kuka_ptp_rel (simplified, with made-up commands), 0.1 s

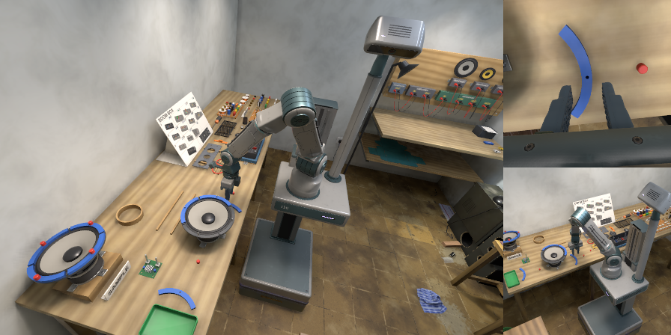R joints 24 32 -52 134 47 35 -20, 192 -330 68, 0 0 -100, -100 5 0, 32. Torso joints 506. Base. Camera 944 -131 848, -78 -11 -62, -22 97 10

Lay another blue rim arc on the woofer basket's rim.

PTP_REL {A1 0.18, A2 0.06, A3 0.29, A4 0.16, A5 0.31, A6 -0.28, A7 -0.27}
